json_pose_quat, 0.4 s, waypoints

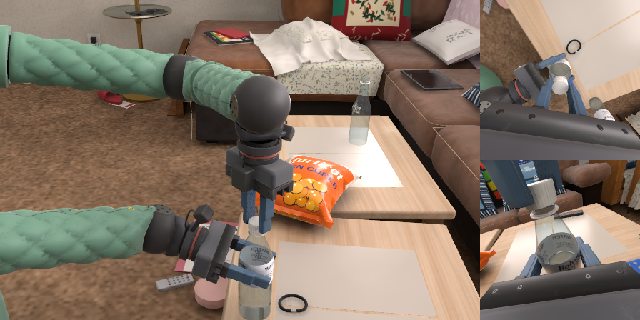R 810 501 530, 81 53 -26, 55 -84 0, 59. L 795 491 631, 0 0 -100, 100 -6 0, 29. Camera 1263 -28 1106, -62 63 -46, 71 70 1
{"right": {"position": [0.810, 0.501, 0.530], "rotation": [0.173, -0.761, -0.227, -0.582], "gripper": 0.059}, "left": {"position": [0.795, 0.491, 0.631], "rotation": [0.000, 0.727, 0.686, -0.002], "gripper": 0.029}}

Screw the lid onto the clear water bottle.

{"right": {"position": [0.809, 0.501, 0.531], "rotation": [0.174, -0.761, -0.227, -0.583], "gripper": 0.050}, "left": {"position": [0.796, 0.492, 0.628], "rotation": [0.001, 0.955, 0.295, 0.002], "gripper": 0.019}}
